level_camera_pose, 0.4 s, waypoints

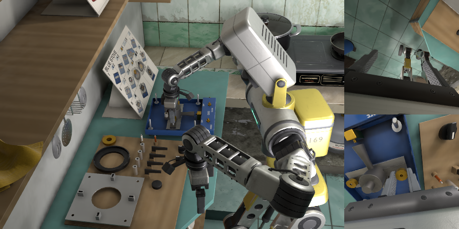R -56 1259 1621, 0 100 -1, -17 0 -99, 26. L 25 1017 947, 0 100 0, -11 0 99, 110. Base. Camera 1338, -3 61 79, 100 5 0
R486815655500600499483500401026 L506754487500600500489500599110 B500500500

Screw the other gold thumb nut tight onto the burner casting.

R486816656500600500489500401020
